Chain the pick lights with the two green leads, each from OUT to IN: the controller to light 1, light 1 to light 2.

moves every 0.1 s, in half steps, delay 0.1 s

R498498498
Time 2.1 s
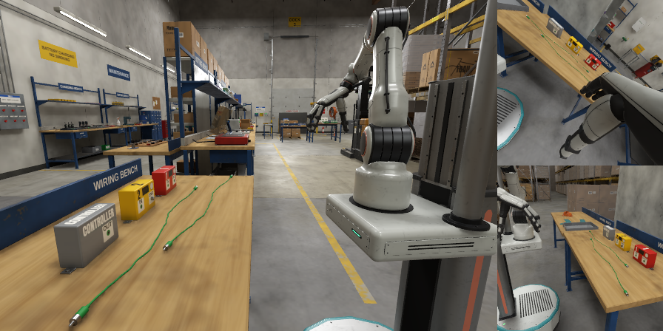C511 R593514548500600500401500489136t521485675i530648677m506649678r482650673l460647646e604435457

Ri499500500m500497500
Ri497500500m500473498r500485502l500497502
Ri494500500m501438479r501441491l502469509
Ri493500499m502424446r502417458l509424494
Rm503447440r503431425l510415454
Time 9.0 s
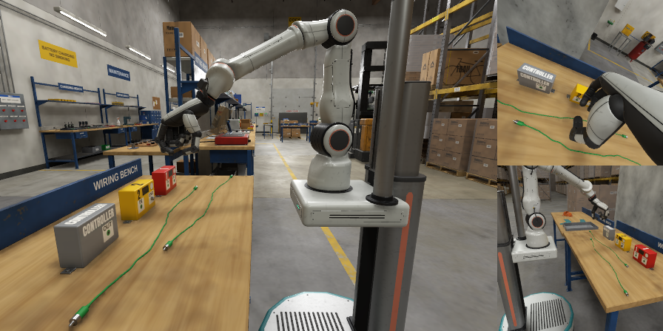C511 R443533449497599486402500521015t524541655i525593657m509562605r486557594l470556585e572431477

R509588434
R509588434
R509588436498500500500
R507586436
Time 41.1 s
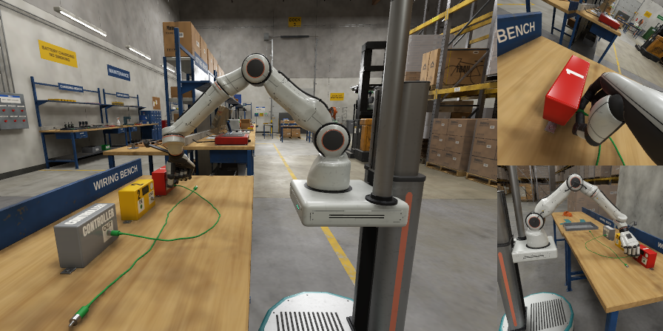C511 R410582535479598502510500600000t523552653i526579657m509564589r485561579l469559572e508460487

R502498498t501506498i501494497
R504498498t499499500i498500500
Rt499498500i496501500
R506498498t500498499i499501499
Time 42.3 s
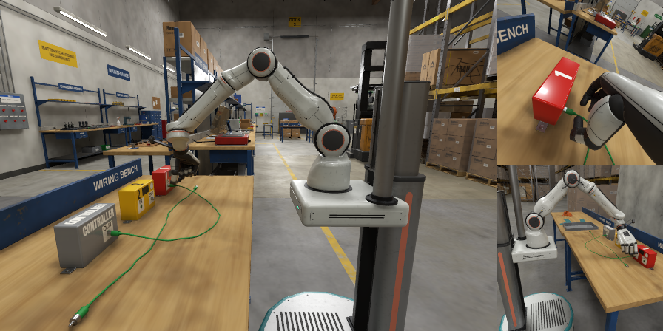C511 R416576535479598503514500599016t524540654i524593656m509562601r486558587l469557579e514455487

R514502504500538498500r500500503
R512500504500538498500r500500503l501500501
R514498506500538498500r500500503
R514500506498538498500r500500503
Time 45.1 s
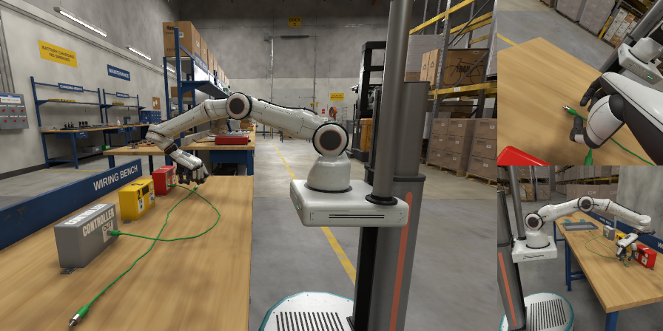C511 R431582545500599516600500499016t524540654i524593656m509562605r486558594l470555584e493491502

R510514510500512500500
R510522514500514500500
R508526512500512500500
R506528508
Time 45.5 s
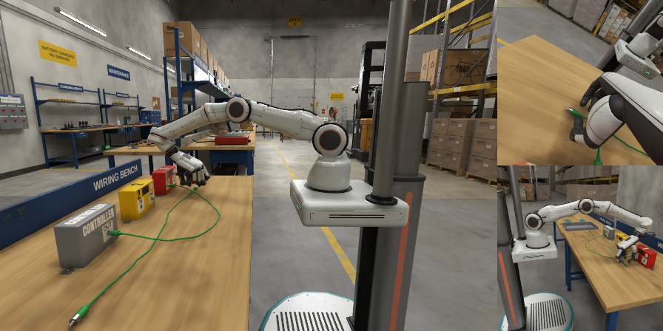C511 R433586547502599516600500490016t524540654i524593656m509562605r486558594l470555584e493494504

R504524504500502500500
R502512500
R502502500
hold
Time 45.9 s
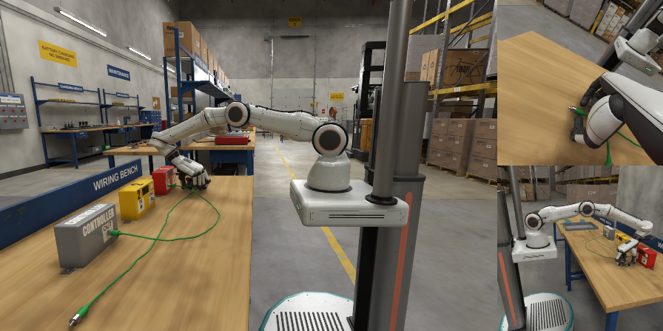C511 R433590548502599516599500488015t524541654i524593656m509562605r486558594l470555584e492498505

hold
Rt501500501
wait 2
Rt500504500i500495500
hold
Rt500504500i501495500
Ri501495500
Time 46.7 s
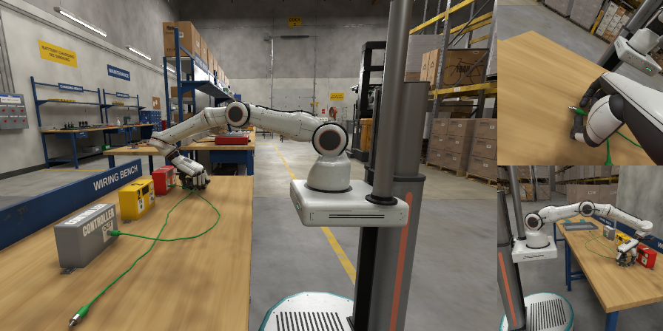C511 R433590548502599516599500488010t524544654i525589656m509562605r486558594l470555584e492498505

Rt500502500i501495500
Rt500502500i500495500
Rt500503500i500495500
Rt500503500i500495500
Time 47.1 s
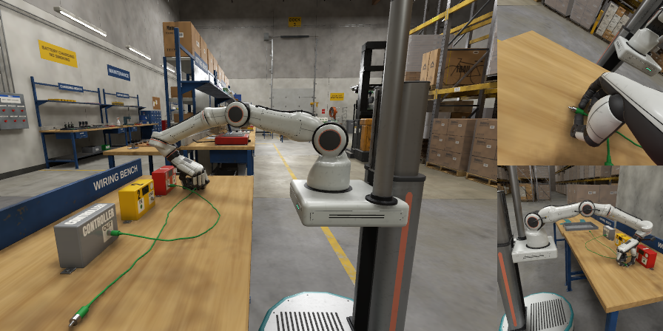C511 R433590548502599516599500488004t525547654i526583656m509562605r486558594l470555584e492498505

Rt500504500i501495500
Rt500503499i501497498
Rt501512494i502489493m500500497r500500496l500501497
Rt503520490i504481488m500499495l501500496
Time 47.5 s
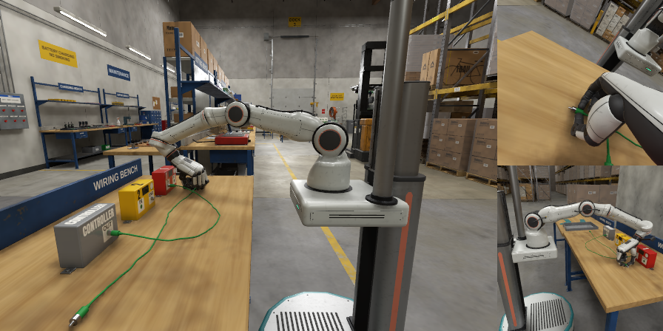C511 R433590548502599516599500488001t525549654i526580656m509562605r486558593l470555584e492498505

R502488500500498500500t503522489i504480487r500500496l501501496
R502470500500496500500t503523489i505479487m500500495r500500496l501501496
R502462500500490500500m500500495r500501496
R504472502500478500500t503522489m500500496r500501496l500501497
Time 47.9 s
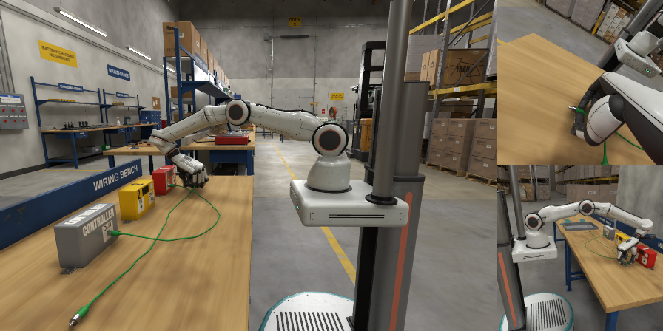C511 R433587548502599516600500491000t524551653i526579655m509561598r486558587l470557579e492496505

R506484504500470500500m500500496r500501496l500501497
R508488506500466500500m500500496r500501496l500501497
R508488506500464500500m500500496r500501496l500501497
R508488506500462500500m500501497l500501497
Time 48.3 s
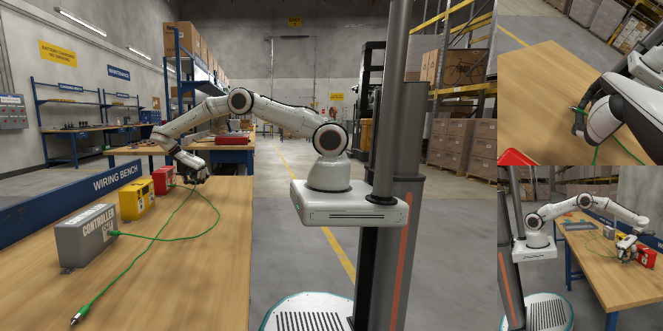C511 R434583550498599516599500514000t524551653i526579655m510561593r486559583l469558575e495486502

R508490506500462500500m500502498r499502498l500501498
R508492506500462500500
R506492506502462500500i504479488m500502498r499502499
R506492506502464500500
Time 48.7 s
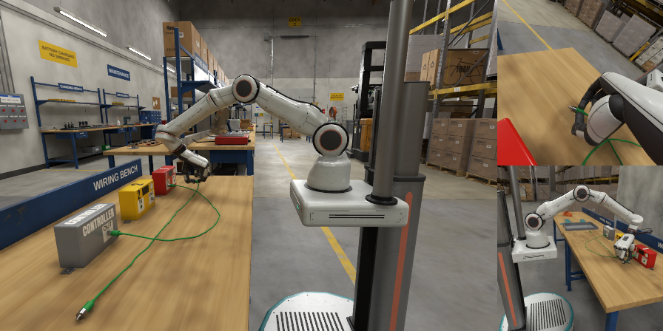C511 R435582551494599514591500542000t524551653i526579655m510563590r485560580l469559572e500475499

R508494506500462500500
R508496506500462500500
R508498506500464502500
R506498506500464502500
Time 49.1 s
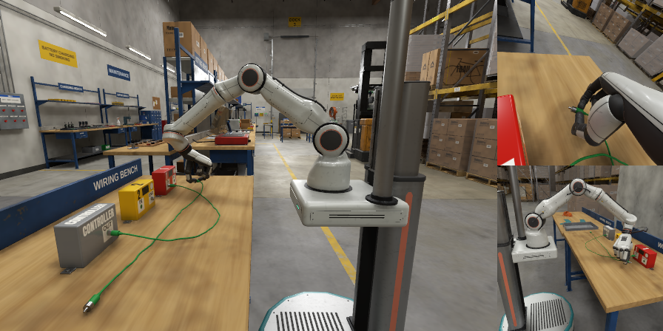C511 R435581553490599512575500566000t524551654i527579656m510564589r485561580l469559572e505467496

R506496508502462500500
R506496508502462500500
R508498508500462500500
R508498508500464502500
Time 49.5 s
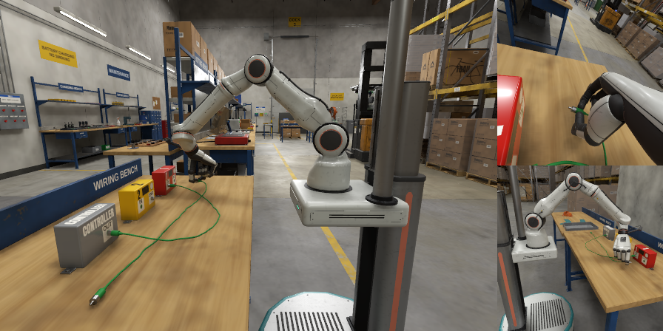C511 R436581554487599508554500584000t524551654i527579656m510564589r485561580l469559572e511459495

R508496508500464502500
R506496506500462500500
R504498508500462500500
R502500508500466502500
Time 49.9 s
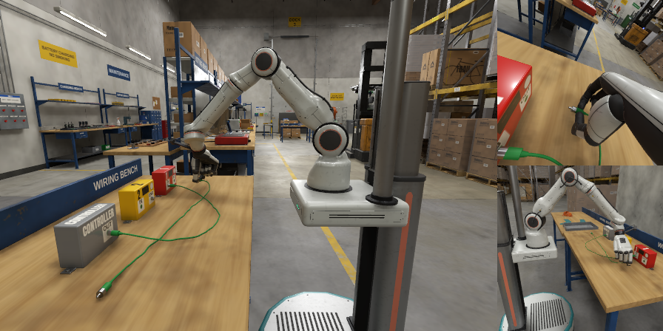C511 R437581556485599504527500596000t524551654i527579656m510564589r485561580l469559572e517453495

R496500506500472502500
R484504504502482500500
R480504504502490500500
hold
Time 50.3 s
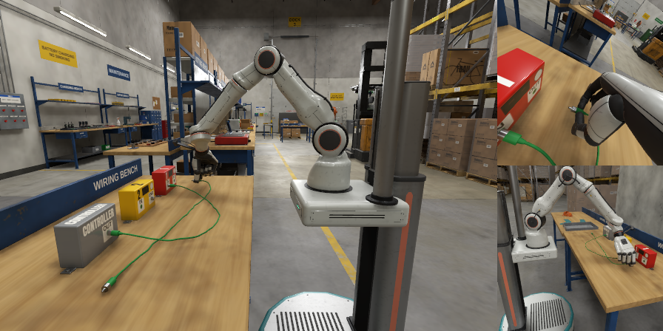C511 R434582557485599501509500600000t524551654i527579656m510564589r485561580l469559572e520452496

Rt504522489
hold
hold
hold
R482498502500502502500
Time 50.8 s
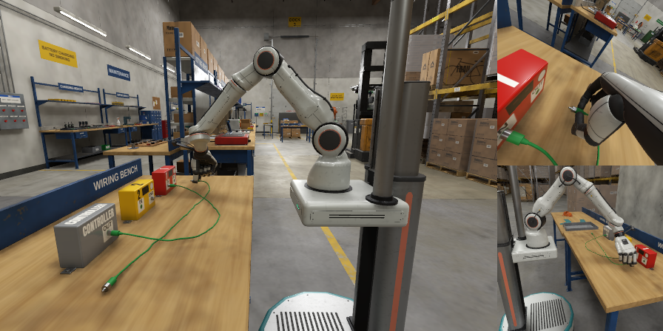C511 R434582557484599501508500600000t525551654i527579656m510564589r485561580l469559572e519452497

R462498503500504502500
R446498503500506500500
R444496503500506500500
R448496501
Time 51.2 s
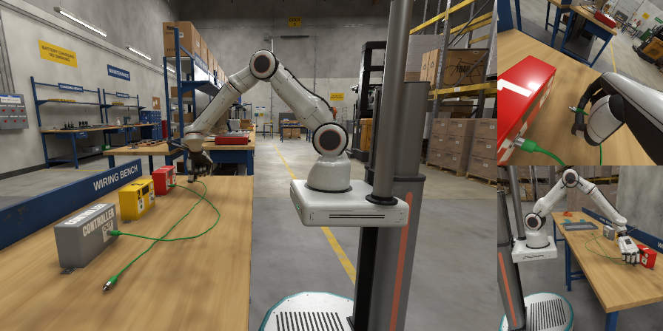C511 R426583558484599502511500599000t525551654i527579656m510564589r485561580l469559572e515456497

R460496501
R476498502
R490498500
R498498500t505522489
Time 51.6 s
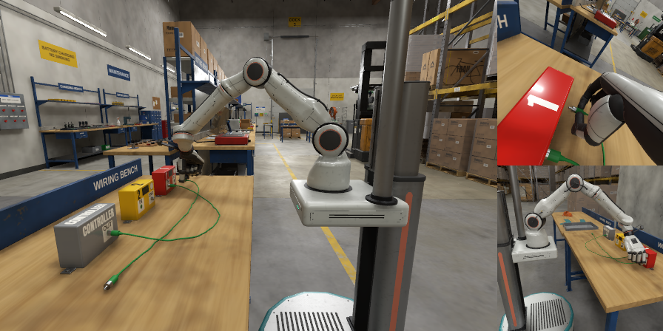C511 R417582558484599502513500599000t525551654i527579656m510564589r485561580l469559572e510461498

hold
hold
hold
hold
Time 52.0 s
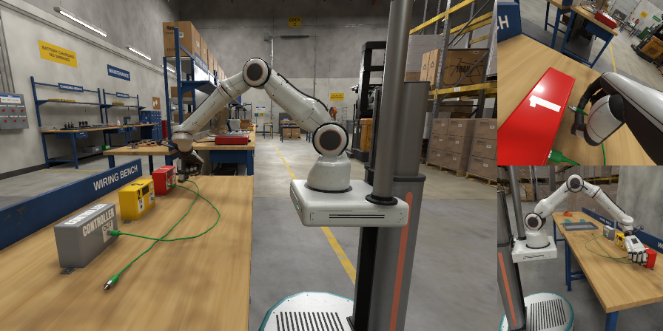C511 R417582558484599502513500599000t525551654i527579656m510564589r485561580l469559572e510462498

R492498498
R480496496
R478498496
R480498498
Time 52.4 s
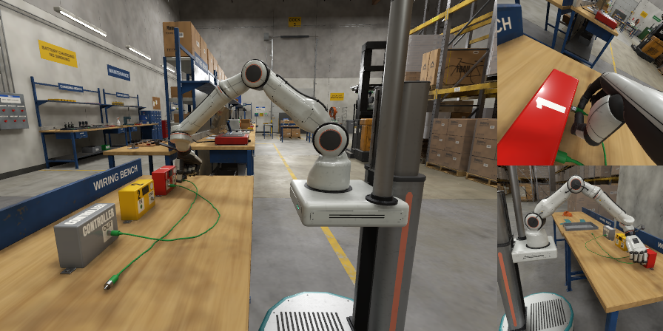C511 R414582558484599502513500599000t525551654i527579656m510564589r485561580l469559572e508463498

R484498500500502500500
R484494498
R484494496
R482494496
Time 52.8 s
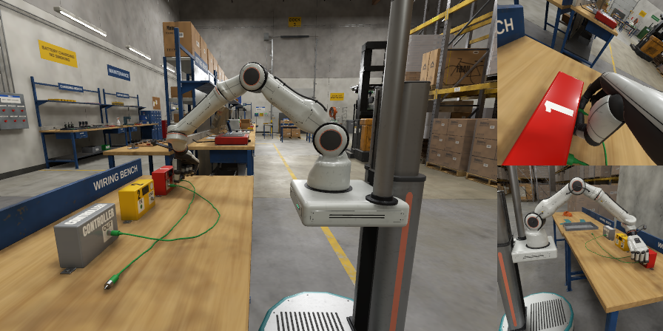C511 R411582558484599502514500599000t524551654i527579656m510564589r485561580l469559572e506465498

R480496494
R478494494
R478494496t504521489i504478486
R480494498
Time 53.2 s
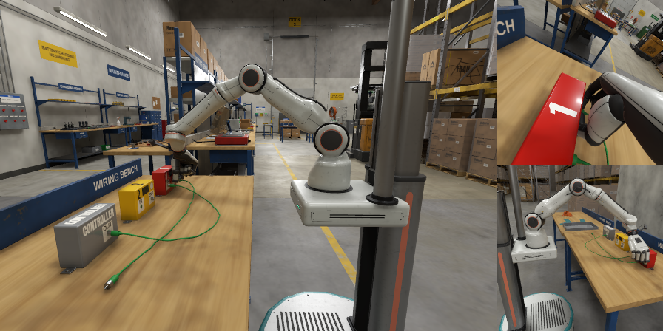C511 R410582557484599502515501599000t522552653i527579656m510564589r485561580l469559572e505467498

R494496500502496506500
R504498500504496510500
R506498498502498506500
hold
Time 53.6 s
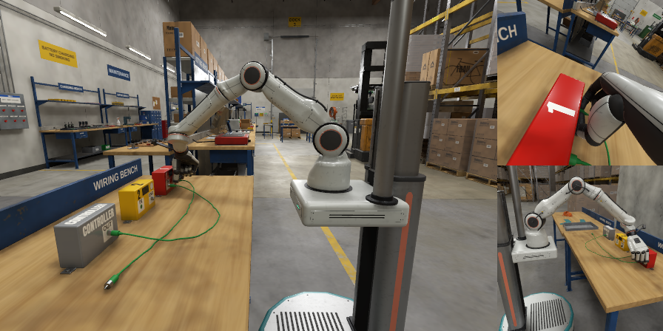C511 R410582557479598503513500599000t523551653i526579656m510564589r485561580l469559572e507465497

R502498498500500500500
hold
hold
Rt503516492i503483491
R504498498t501506497i501494497
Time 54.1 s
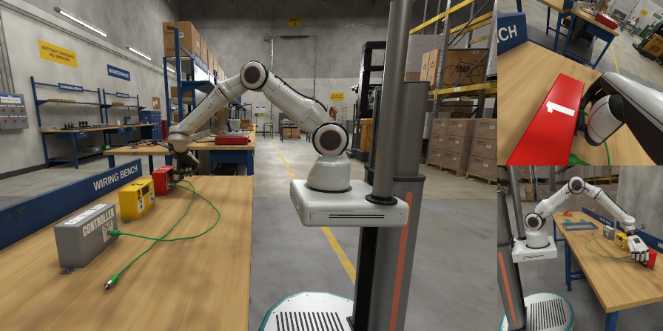C511 R410582558479598503513500599000t523551654i526579656m510564589r485561580l469559572e507464497

Rt500499500i499500500
R504498498t499499500i498501500
R508498498t500499500i499501500
R510498498t500498499i500502499
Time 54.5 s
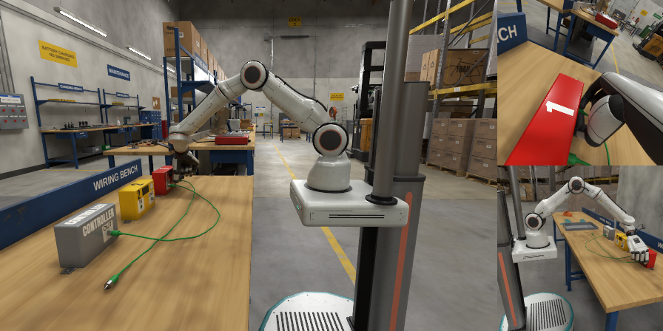C511 R410582557479598503513500599002t523549654i526581657m510564589r485561580l469559572e507464497

R516490498t500494500i499506499m500499503r500499502l500499502
R524482496t500489501i498512499m500499508r500500505l500500504
R528468486500496500500t501493501m499499508r500500506l500499505
R530464472500492500500t501498500i499505500m499500509r500499506l502497508
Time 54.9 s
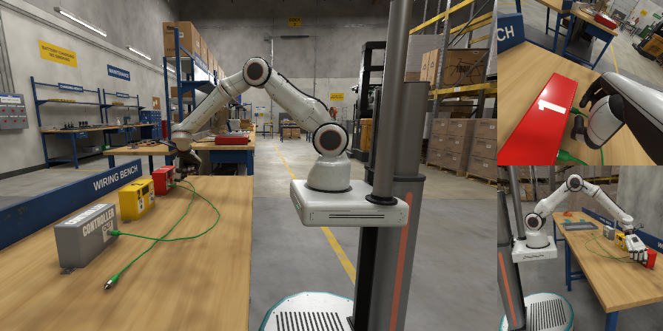C511 R414579557479598503513500599015t523541654i525591656m510563594r485560583l468559575e510461497

R529474444500486500500t501501500m499499508r500500505
R527492420500480498500i500499500m500499507r501496506l501499503
R525498408500478498500m500500503r500497505l500500503
R526498404498476498500i500499500m500500502
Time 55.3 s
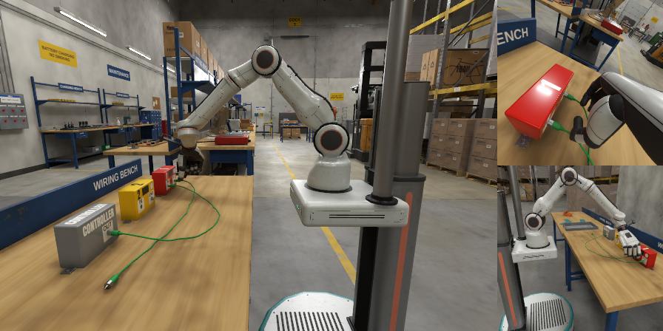C511 R420575543479598501501499600016t524541654i524593656m509562604r486558591l470556582e517452492

R526498404498474498500
R526498404498474498500l501499501
R524500400498474498500m500500501
R522500398498474498500
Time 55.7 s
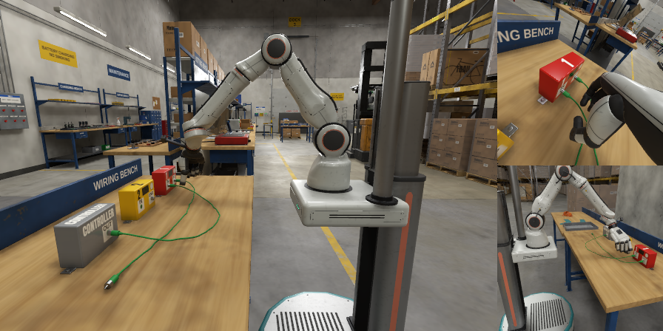C511 R425575522480598497482499598015t524541655i524593656m509562605r486557594l470555584e525446484

R520500394498472498500
R520498394498472500500
R518498394498472500500
R516498390498470498500
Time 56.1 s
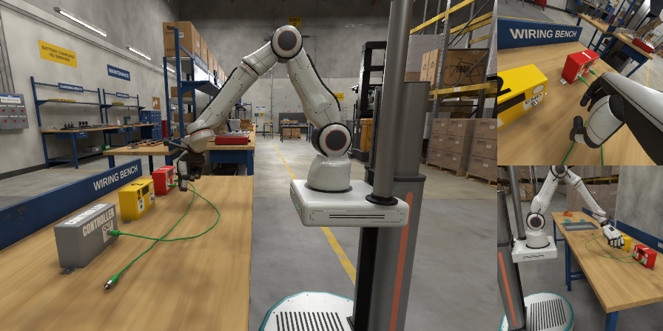C511 R429575499482598493462499593015t524541655i524593656m509561605r486557594l470555585e531442477

R512498392498470498500
R510500392498470498500
R508500392498472498500
R506498390498472498500
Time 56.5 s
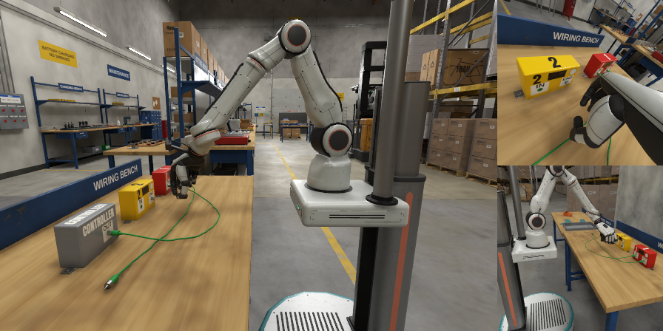C511 R432575475485598490443499582015t524541655i524593656m509561605r486557594l470555585e535440471

R506498392498470498500
R504500392498470500500
R502500388498470500500
R502500388498470498500
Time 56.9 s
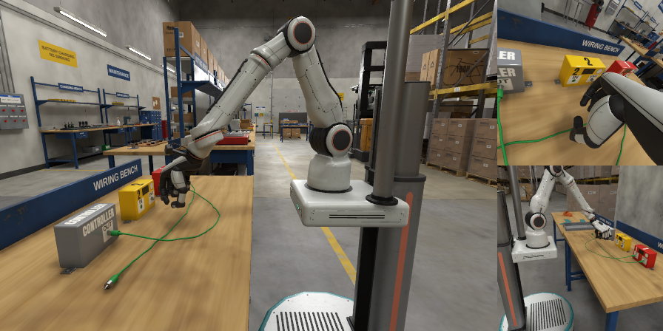C511 R433576451487598488427499568015t524541655i524593656m509561605r486557594l470555585e537440465

R498498390498470498500
R496498390498470500500
R492500390498470500500
R490500390498470500500
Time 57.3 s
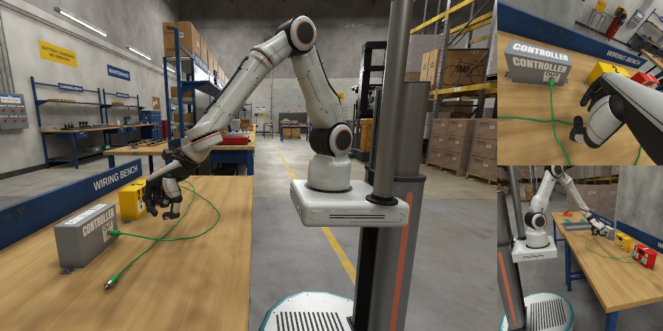C511 R433576427491599486414500551015t524541655i524593656m509561605r486557594l470555585e536441459

R488500390498470500500
R488500392498470500500
R486500390498470500500
R484500392498472500500
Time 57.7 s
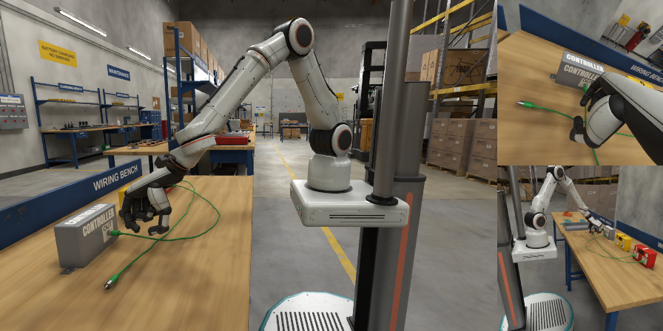C511 R431577403495599485405500530015t524541655i524593656m509561605r486557594l470555585e532445451

R484506398498474500500
R485514408498478502500
R491522436498486502500
R495524464498494502500
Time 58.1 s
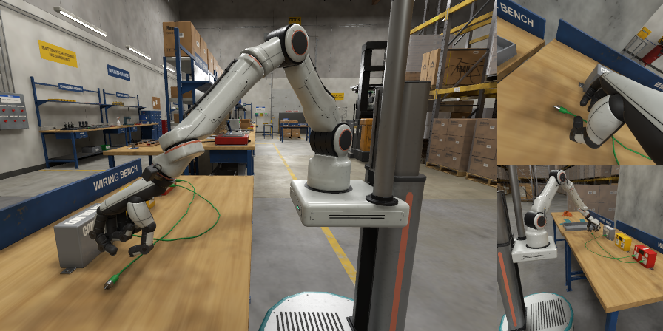C511 R428579381498599485401500513015t524541655i524593656m509561605r486557594l470555585e527452443

R496514486
hold
hold
hold
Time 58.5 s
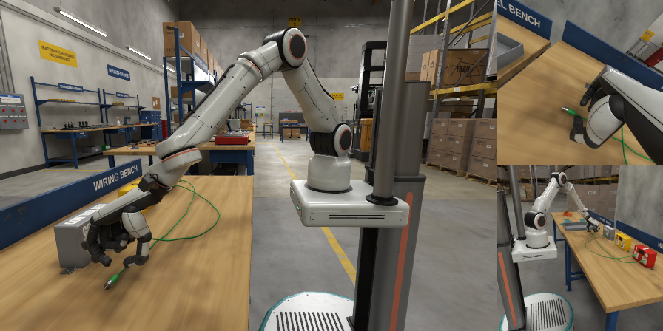C511 R428582378498599485401500511015t524541655i524593656m509561605r486557594l470555585e525455439

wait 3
R500498504
hold
R502498504
hold
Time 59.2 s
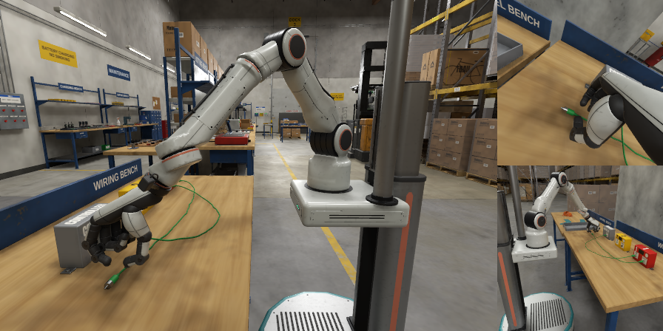C511 R427582378498599484401500512015t524541655i524593656m509561605r486557594l470555585e525455440

hold
R498506492500502500500
R496516484500504500500
R498526484500504500500
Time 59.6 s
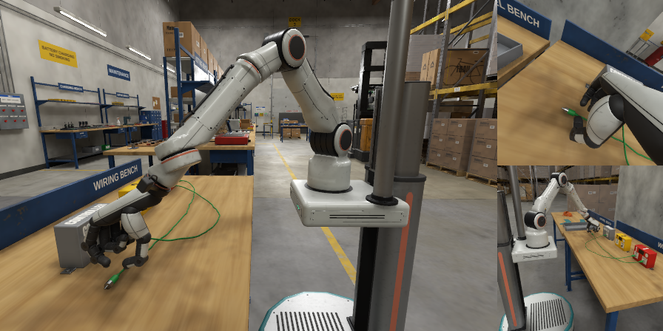C511 R427584377498599485401500513015t524541655i524593656m509561605r486557594l470555585e525456439

R498526488
R500524494498502500500
R502516498
hold
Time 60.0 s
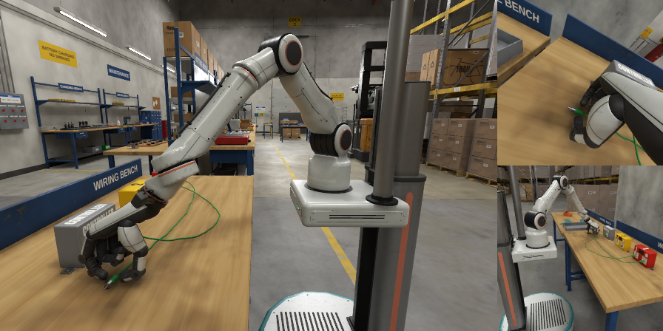C511 R426590374498599484401501515015t524541655i524593656m509561605r486557594l470555585e522460436

R502500502
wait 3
Rt500504500i500495500
hold
hold
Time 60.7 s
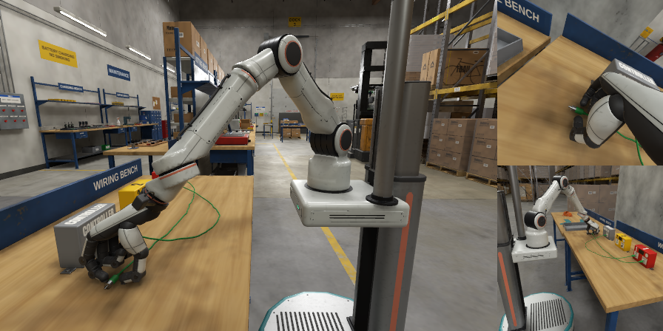C511 R426590374498599484401500515014t524542654i524592656m509561605r486557594l470555585e522460435

Rt500502500i500496500
Ri500496500
Rt500502500i500496500
Rt500503500i500496500
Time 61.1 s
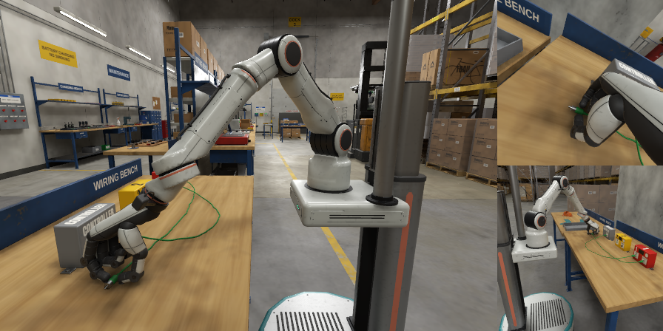C511 R426590374498599484401500515007t524546654i525587656m509561605r486557594l470555585e522460435

Ri500496500
Rt500503500i500496500
Rt500503500i500496500
R502498500t500503500i500496500
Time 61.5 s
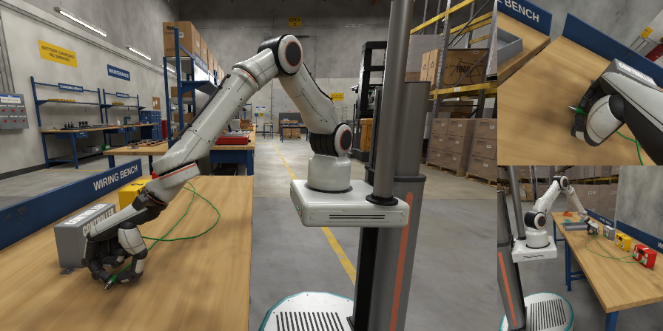C511 R426590374498599484401500515002t524549654i525583656m509561605r486557594l470555585e522460435

Rt501503498i501496498m500500499l500500499
Rt502511494i503488493m500500496r500501497l501501497
Rt503520490i504481488m500500495r500500496l501501496
R502488502t503521489i504480488m500500495r500500496l501501496
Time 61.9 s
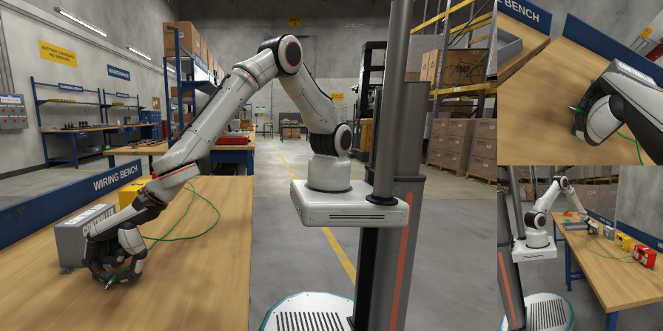C511 R426590374498599484401500515000t525550653i526581656m509561604r486557593l470555583e522460435

R504468506500502500500t503522489i503479488m500500495r500500496l501501496
R512462516500506500500t503521490m500500496r500501496l501501497
R526470530500514500500m500500496r500501496l500501497
R535482541500520500500m500500496r500501496l500501497
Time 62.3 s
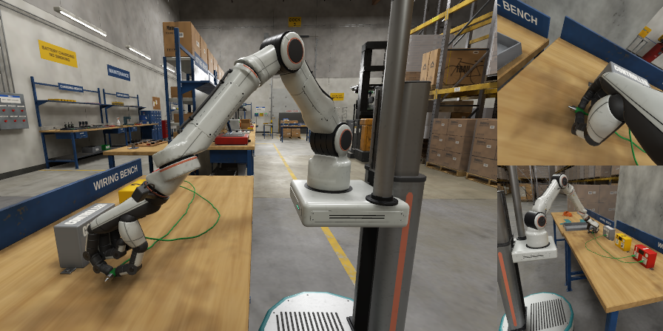C511 R427585376497599484401500517000t525552653i526580656m509562597r486557587l470557578e524457437

R537484547500524500500t503522489m500500496r500501496l500501497
R539486551502526500500m500500496r500501496l500501497
R543486553502526500500
R547484555500528498500m500502498r499502498l500501498
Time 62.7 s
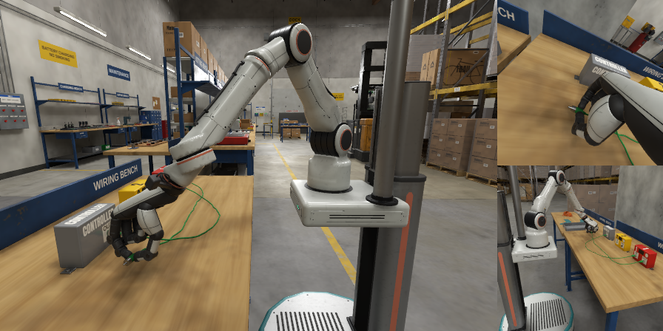C511 R434582385494599484406500533000t524552653i526580656m509562592r486558582l469558574e530452440

R549484559500528498500
R549484561502530498500
R551482565502532498500m500501499r500502499
R551482569502536498500
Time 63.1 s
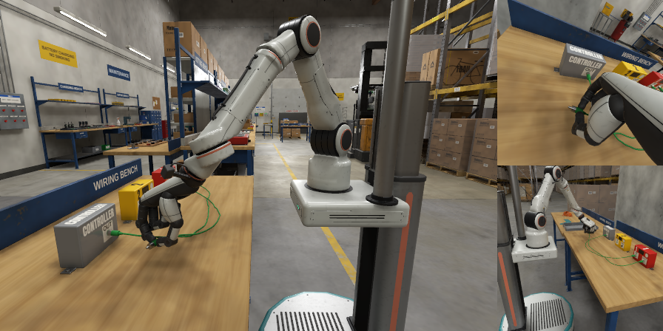C511 R444579397491599485415500552000t524552653i526580656m509563590r485560580l469560573e537446444

R547484573502538498500
R535490575502536498500
R525492578502536498500
R513496578502538498500
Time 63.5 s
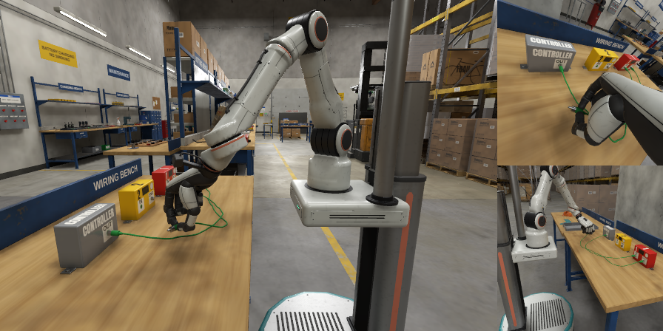C511 R453576412488599488431500573000t524552653i526580656m509564589r486561580l469560572e542441449

R503500580502540498500
R489502580502538498500
R477506582502538500500
R469510582502538500500
